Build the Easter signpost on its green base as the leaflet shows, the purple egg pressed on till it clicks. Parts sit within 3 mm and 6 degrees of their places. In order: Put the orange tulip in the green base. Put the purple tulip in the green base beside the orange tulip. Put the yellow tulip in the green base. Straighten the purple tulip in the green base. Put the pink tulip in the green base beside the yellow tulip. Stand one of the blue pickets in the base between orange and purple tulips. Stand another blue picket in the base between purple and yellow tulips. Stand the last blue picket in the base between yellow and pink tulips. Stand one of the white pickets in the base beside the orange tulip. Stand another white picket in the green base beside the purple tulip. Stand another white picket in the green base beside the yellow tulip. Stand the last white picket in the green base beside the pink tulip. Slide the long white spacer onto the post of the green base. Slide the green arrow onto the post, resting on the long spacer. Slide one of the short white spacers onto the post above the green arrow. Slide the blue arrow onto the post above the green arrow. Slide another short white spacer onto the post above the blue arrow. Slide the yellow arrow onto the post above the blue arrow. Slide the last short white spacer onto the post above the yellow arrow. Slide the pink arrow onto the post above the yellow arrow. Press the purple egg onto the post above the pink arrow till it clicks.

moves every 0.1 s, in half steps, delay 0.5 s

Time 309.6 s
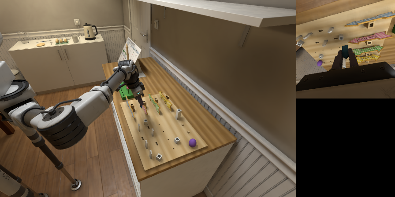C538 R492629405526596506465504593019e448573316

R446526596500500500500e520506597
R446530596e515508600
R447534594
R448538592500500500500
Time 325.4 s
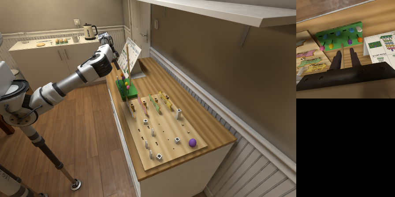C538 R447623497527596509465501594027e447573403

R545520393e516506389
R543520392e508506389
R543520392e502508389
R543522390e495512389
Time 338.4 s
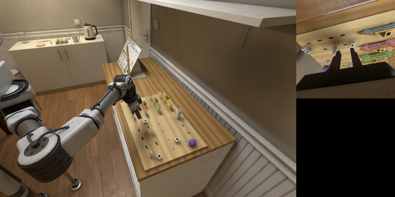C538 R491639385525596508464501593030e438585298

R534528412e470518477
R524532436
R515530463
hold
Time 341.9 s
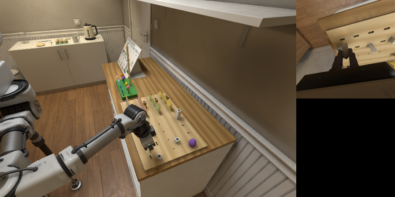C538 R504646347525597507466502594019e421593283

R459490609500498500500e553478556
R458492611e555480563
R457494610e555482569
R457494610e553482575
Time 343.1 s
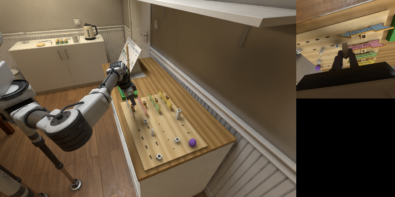C538 R481633410526596506465503594019e449577315

R457494608e512496616
R457494608498500499500e505496616
R457494608e497496615
R457494608e489498613
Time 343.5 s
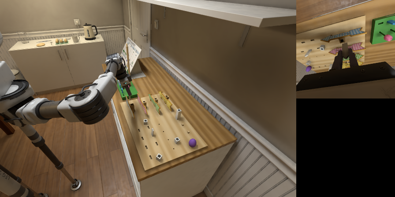C538 R473632432527596506465504594019e457574336

R455494607e484502611
R454498605e478504609
R452516593e476508597
R453538577501498498500
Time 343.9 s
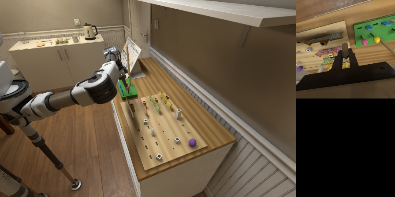C538 R465631454528596505465505594019e459573358

R467570548
R483590524
R496586507
R497562501e504528506
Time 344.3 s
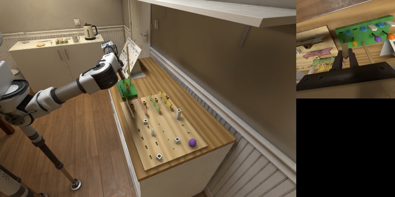C538 R456630476528596505465505594019e456573381

R498532499e501510503
hold
hold
hold
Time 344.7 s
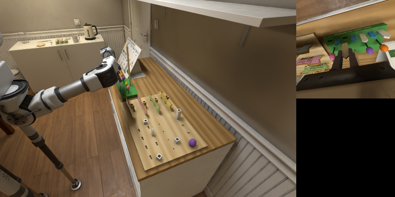C538 R451644485529596505464505593019e454580393

R503506499498502499500
R503512499
R502516501
R502514501
R500512500502500501500
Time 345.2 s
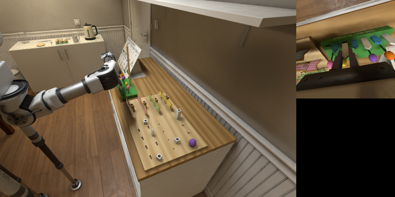C538 R450650485529596506464505593019e455583394

R501512498504500501500
R501514498506500502500
R501512498506500502500
R501508498504500501500
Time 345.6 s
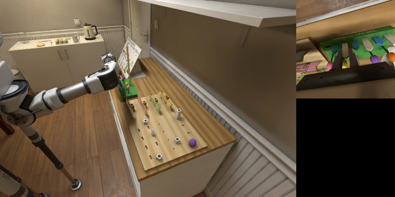C538 R451652485529596505465506593019e455584395

hold
hold
hold
R500500500500500500510
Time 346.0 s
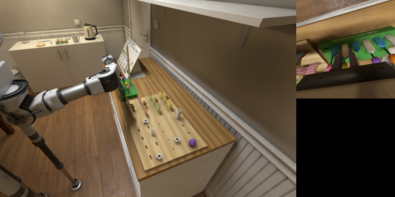C538 R451655484528596507465503594019e456586393

R502500501500500500508
hold
R500500500
hold
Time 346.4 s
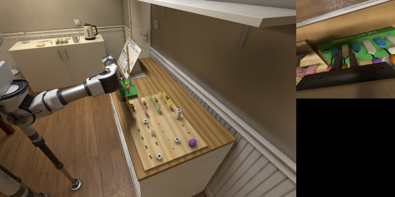C538 R451656484528596509465502594019e456587392

hold
R500488500
R500466500e497478497
R503440499e496464494
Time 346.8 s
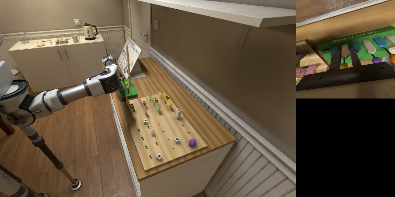C538 R451656484528596509465502594027e456587392

R503420497e494458492
R514416484e499460477
R530428462e507464454
R548454434e517474425
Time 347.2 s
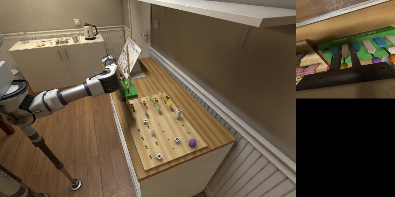C538 R451654484528596509465502594027e456587392

R555484411e523490406
R559508400499500502500e523502394
R561516396e518506390
R559518395e512506390
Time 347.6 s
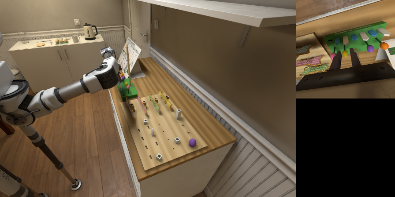C538 R453639482528596509465502594027e455579390

R557516395e505506392
R557516395500500500503e498508394
R559516395e492510394
R559516395499500502500e487514396
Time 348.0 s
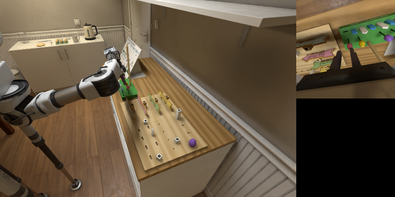C538 R463636465527596509465501594027e459576373

R557516395e481514401
R557518395e476514403
R557516395e471512410
R557516395e468516413
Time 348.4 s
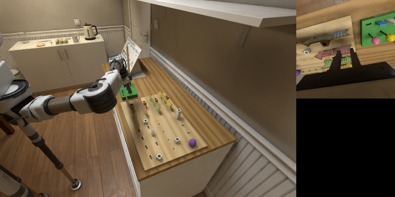C538 R475640443527596509465501594027e460577350

R557516393e464516418
R559516395e462514424
R559516395e462516430
R558516397e462516437
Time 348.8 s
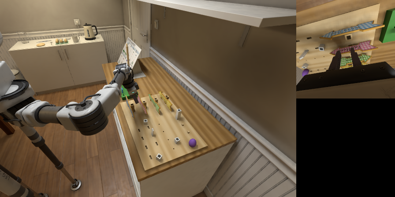C538 R486643422526596508465501593030e456580330

R555516398e465518446
R549514411499500502503e470518456
R538510431e479514470
R523508457e487506483
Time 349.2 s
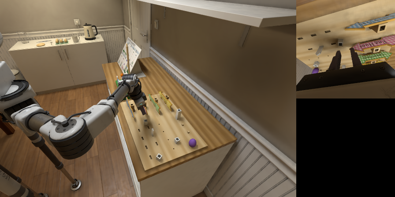C538 R497646400525596508464501593030e449583313

R511502480
hold
hold
hold
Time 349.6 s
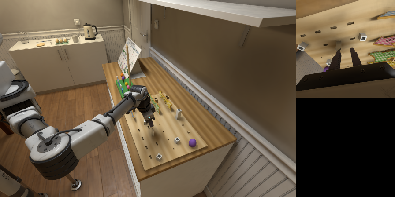C538 R507649381524597508464501593030e442587302

hold
hold
R500514500
R502526501501500498500
R502536501
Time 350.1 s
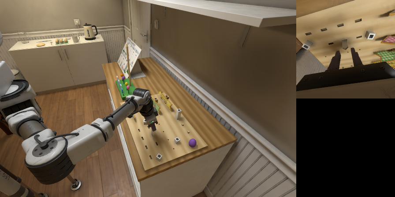C538 R509650377524597508464501593033e441588300

R500536500
R500532500
R500526500
R500516500
hold
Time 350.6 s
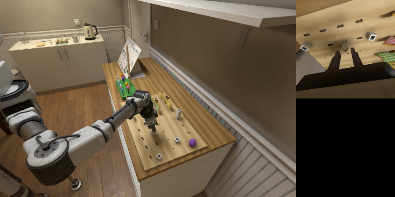C538 R509653377525597508464501593033e441589300

hold
R500500500500500500467
hold
hold
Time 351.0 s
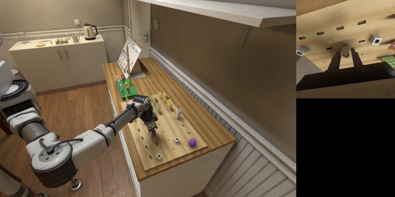C538 R509659377525597508464501593033e441593300

hold
hold
hold
hold
hold
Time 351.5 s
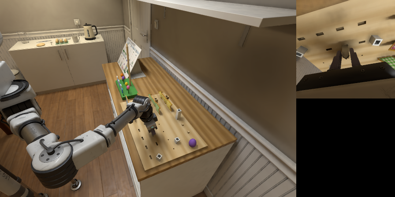C538 R509660377525597508464501593020e441593300

R500476500e499482502
R499452504e499468504
R485440525
R471450549
R456460574498500499500
R447466588e527466545
R443470595
